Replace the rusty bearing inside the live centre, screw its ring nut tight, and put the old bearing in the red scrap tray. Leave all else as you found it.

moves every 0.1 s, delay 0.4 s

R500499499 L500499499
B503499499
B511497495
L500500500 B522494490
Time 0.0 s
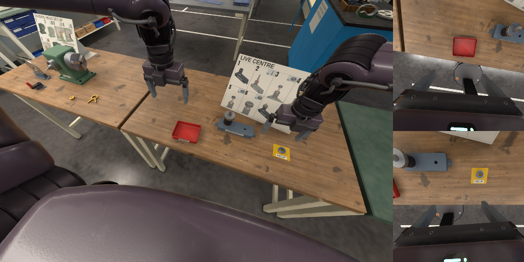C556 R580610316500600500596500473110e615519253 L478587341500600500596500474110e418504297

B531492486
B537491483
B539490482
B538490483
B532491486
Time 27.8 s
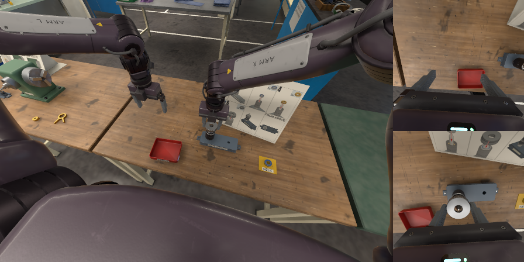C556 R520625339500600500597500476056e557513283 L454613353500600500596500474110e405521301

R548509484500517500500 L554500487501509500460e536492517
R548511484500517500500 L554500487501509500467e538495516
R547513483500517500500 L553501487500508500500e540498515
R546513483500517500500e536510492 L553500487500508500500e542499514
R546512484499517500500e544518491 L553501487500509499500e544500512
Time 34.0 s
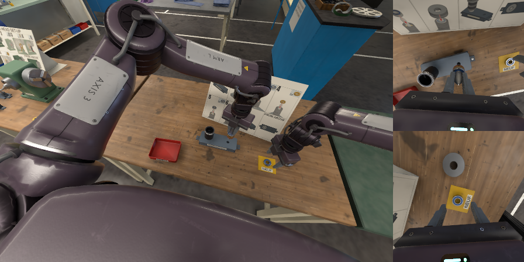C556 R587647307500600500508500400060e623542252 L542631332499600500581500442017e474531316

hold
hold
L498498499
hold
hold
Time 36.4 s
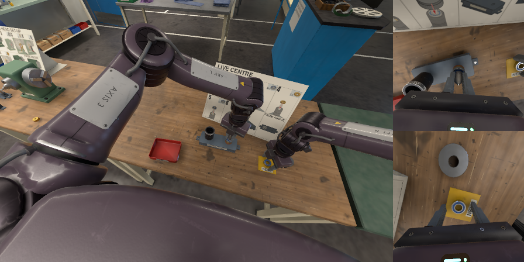C556 R587658307500600500508500400060e622548256 L542643332500600500582500442017e477539317

R499499499500500500460
hold
L499499499
R499499500500500500460
R499499499500500500466
hold
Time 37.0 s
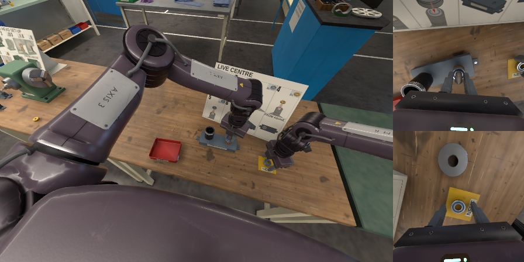C556 R587658307500600500508500400059e622548256 L542643332500600500582500442032e476539318

L499500499
L499506499
L499513500
L499515500e503516501
L499512499e502515501
L498506500e502508500
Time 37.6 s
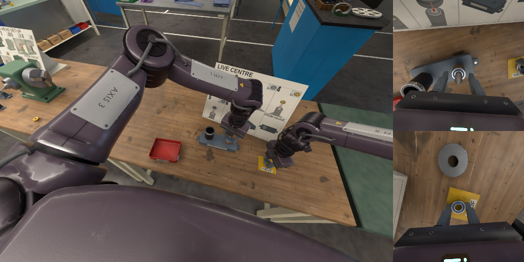C556 R587658307500600500508500400033e622548256 L542643332500600500582500442049e477539317

L498501499e501503500
hold
L499499499500500500460
L499500499500500500460
L498500499500500500460
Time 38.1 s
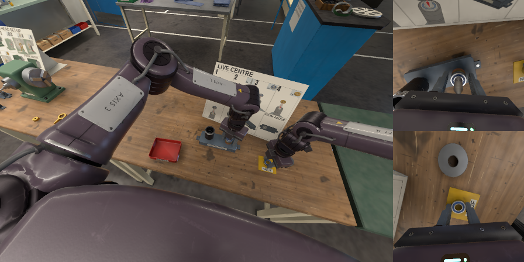C556 R587658307500600500508500400033e622547256 L542649332500600500582500442049e477544318

L498499499500500500460
L499499499500500500466
hold
L498497499
L498489499
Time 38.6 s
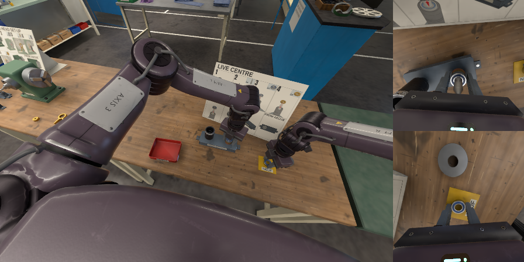C556 R587658307500600500508500400033e622547256 L542650332500600500582500442034e477545318

L499479500
L499467499
R499498499 L498458499
R499489499 L495460499
R498479500 L490469498e490481499
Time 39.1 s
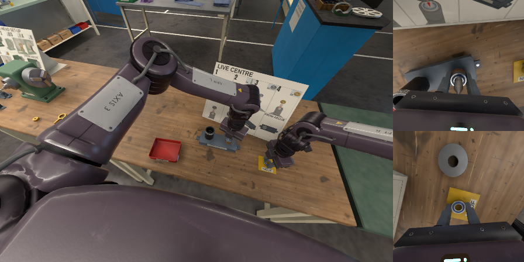C556 R587658307500600500508500400033e622547256 L542648332500600500582500442034e477544318

R493474503500498500500 L476480497e478485503
R486473506500496500500 L461489496e465489506
R476473512500492499500 L450497496e456494507
R467474517500488499500 L446502495e453498505
R463476520500487500500 L445505495e453499502
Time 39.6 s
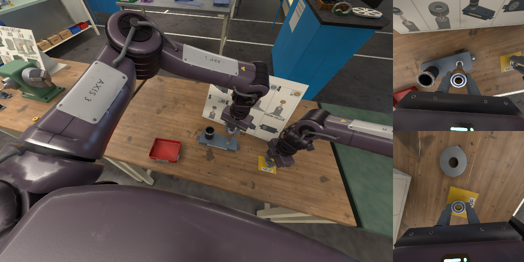C556 R587653307500600500508500400033e623546255 L540629332500600500581500442034e471533318

R462478521500487500500 L446506495e453500499
R462479520500487500500 L446505494e453501495
R461481520500487500500 L446505494e453501491
R461481520500487500500 L446506494
R462482520500488500500 L446506494
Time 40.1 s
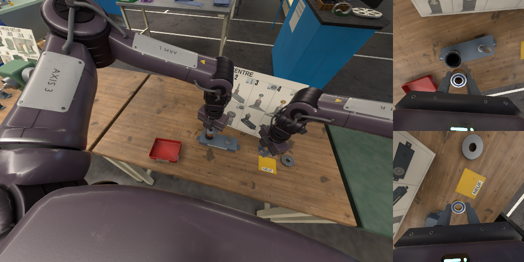C556 R573639315500600500525500403033e617539263 L515628330500600500582500442034e447529320

R465487519501489500500 L447508495
R471492515501491500500 L449511495e459510480
R481500509500494501500 L458515495e466512482
R491506505 L471519496e475520488
R498505502 L485520497e487523496
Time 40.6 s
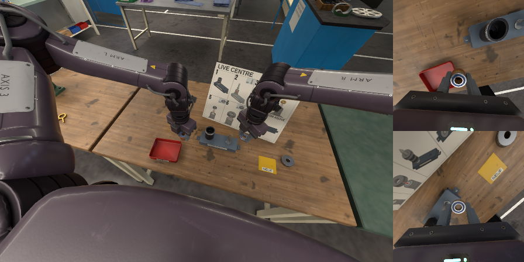C556 R552629327500600499548499412033e601533277 L485632327500600500582500442034e419531314

R500502500 L496517499e497519502
L500510499
L501503499
hold
hold
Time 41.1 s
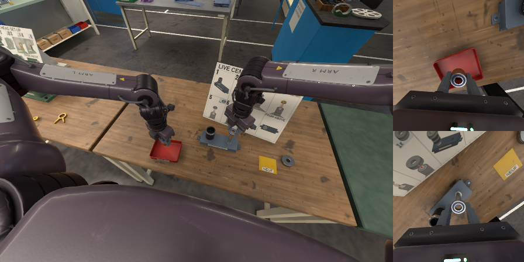C556 R543629332500600500556500417033e593533283 L466641326500600500582500442034e402540306

R501499498500499500500
hold
R501499499
L500499499
hold
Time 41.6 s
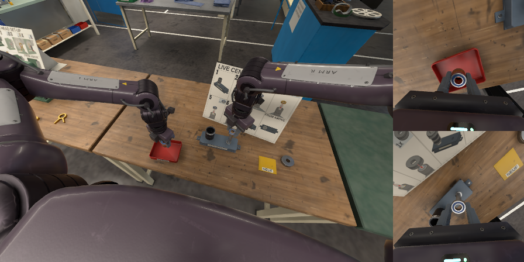C556 R543629332500600500556500417033e593534283 L465644326500600500582500442034e402543306

R501499498
R502499498
hold
hold
hold
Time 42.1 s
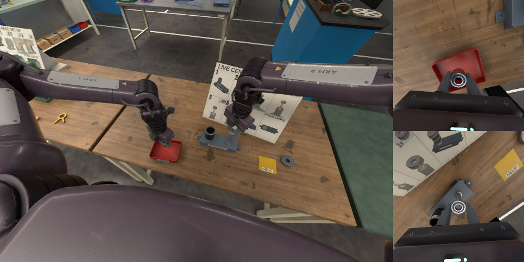C556 R543629332500600500557500418033e592534283 L465645326500600500582500442034e402543306

R501510498 L499508493
R500521498 L497517488e498514500
R500527498 L498522492e498517501
R501528499 L499523497
R501528499 L501519499
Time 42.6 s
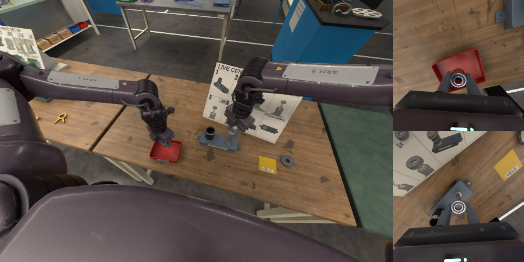C556 R543630332500600500557500418033e593534283 L465645326500600500582500442034e402543306

R501525498 L501513499
R501519497 L501505498
R501513498501500500517 L500501498500500500512
R501507498
hold
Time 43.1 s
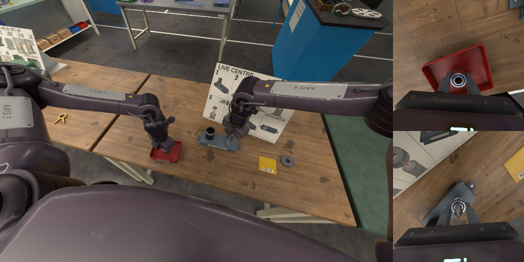C556 R543645332500600499557500418033e591541285 L464657323500600500582500442034e402550307

hold
hold
hold
R500497499 L501498499
R500487499 L501493499
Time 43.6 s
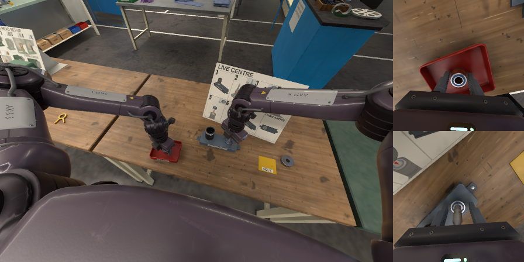C556 R543651332500600500557500418050e591545286 L464658323500600500581500442046e402551308

R501475499 L501490499500500500460
R501465499 L501493498500500500460
R501462498500500500530 L500497498501500500460
R507469496500501500500 L500498499
R514479494499503500500 L501499499500500500500
R529490490499506500500 L501499499500500500466
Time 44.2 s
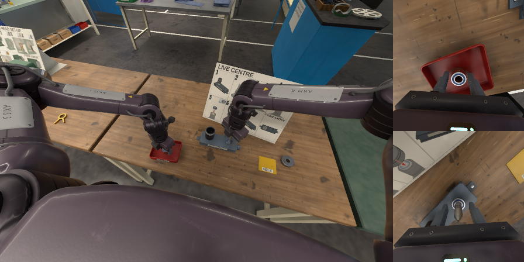C556 R543645332500600500557500418050e591542285 L464656323500600500582500442046e402550307

R542497486500508500500e527496480
R548503483500510500500e530498476
R549506482500511500500 L501498499
R550508482500511500500 L500491499
R550508483500511500500 L500482499
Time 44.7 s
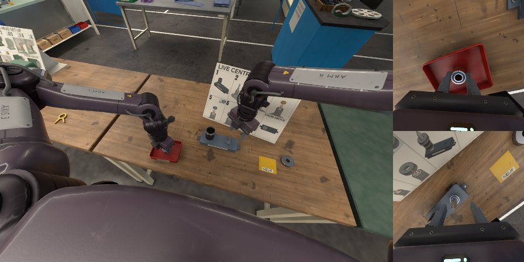C556 R550631330500600500553500415064e599534280 L464655323500600500582500442034e402550307

R549508483500511500500 L500471499
R549508482500511500500 L501463499e498485496
R550508483500511499500 L504467499e501485499
R549509483500511499500 L509474500e506489504
R545512484500510500500 L522480502e518490514
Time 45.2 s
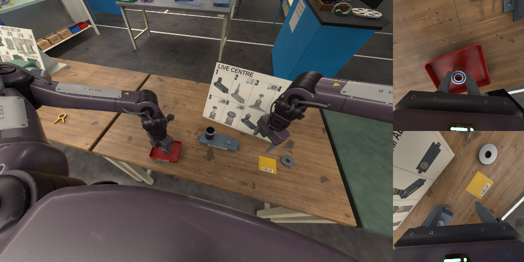C556 R577634321500600500534500406080e615535264 L464651323500600500582500442034e400549306

R539514487500509500500 L535485504e532489523
R527515491500506499500 L545489505e542489527
R514514495500503499500 L549491505e549483525
R505508497 L549493504e550484521
R501502498 L548493505e548493517
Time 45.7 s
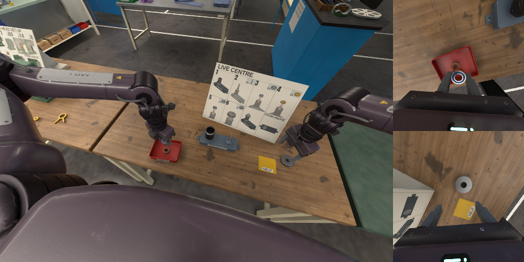C556 R604640312499600500514500401080e626539248 L469635324500600500582500442034e402542307

L548493504e548496513
L548493504
L549492505
L549493505
L548494505
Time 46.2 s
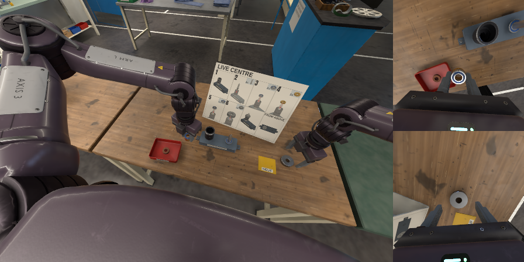C556 R612646310500600500508500400080e627542245 L495631327499600500582501442034e427535319

L547494505e549500496
L544496505e546500493
L539499504e542504492
L526505502e530507494
L514508501
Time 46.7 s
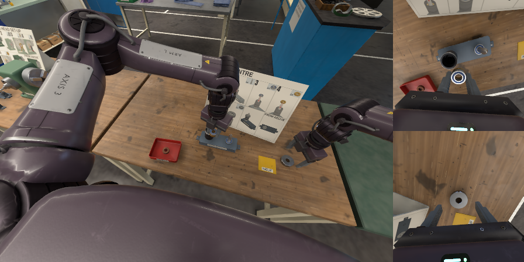C556 R612646310500600500508500400080e627542245 L523627330499600500582500442034e453534322

R498499499 L505505501
L500501500
hold
hold
L499499499
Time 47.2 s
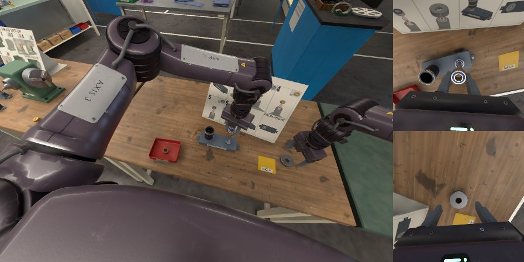C556 R611646310500600500508500400080e626542245 L541629332499600500582500442034e472536319

hold
hold
hold
R497499499
R497499500
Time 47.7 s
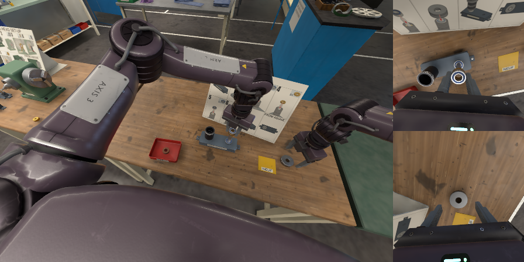C556 R611646310500600500508500400080e627542245 L542629332500600500582500442034e472537319

hold
hold
hold
R498508498 L498508498
R498517498 L497518498
R499522499 L498523498
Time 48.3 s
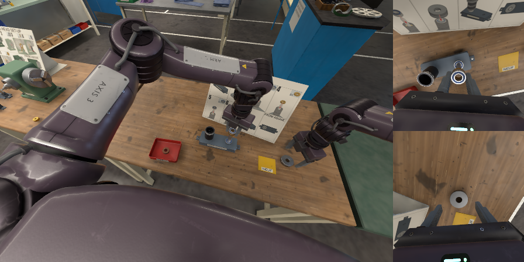C556 R611646310500600500508500400080e626542246 L542630332500600500582500442034e472537319

R499522500 L498524499
R499518499 L498524499
R499512498 L499521499
R498506498 L498516499
R499501499 L498511499
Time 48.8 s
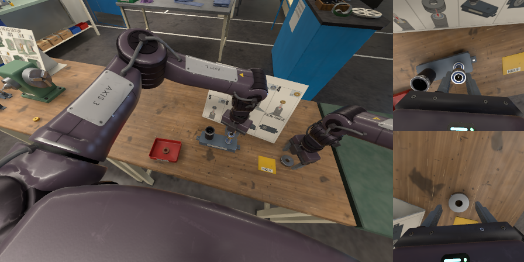C556 R611652310500600500508500400080e626545248 L542636332500600500582500442034e473541319

L498505499
hold
hold
R499499499500500500460 L498500499500500500510
R499499499500500500460
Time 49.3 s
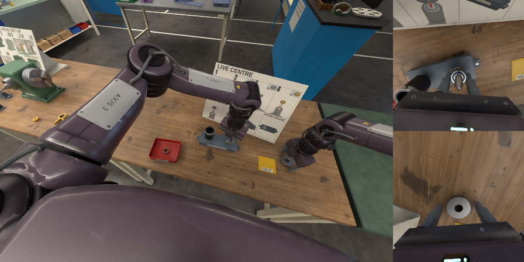C556 R611659310500600500508500400080e625547249 L542648332500600500582500442034e474547319

R499499499500500500460
R499499499500500500460
R499498499500500500460
R499498499500500500490
R499498499500500500490 L500494499e504495498
R498499499500500500490 L500485500
L500484500
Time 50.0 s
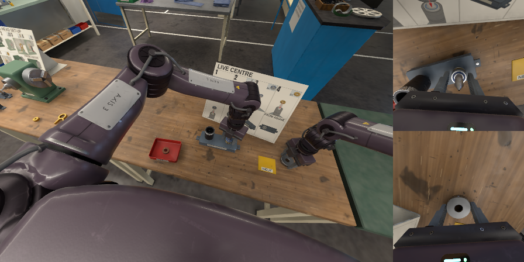C556 R611659310500600500508500400056e625547249 L542648332500600500582500442044e474548319

L499491500
R499498500
hold
L499499499500500500460
L499499499500500500460
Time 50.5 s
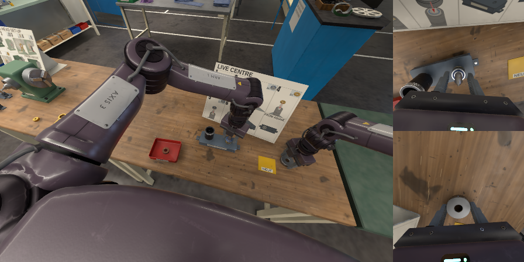C556 R611659310500600500508500400056e625547249 L542643332500600500582500442044e474545319

L498499499500500500460
hold
R499499499 L499500499500500500471
hold
hold
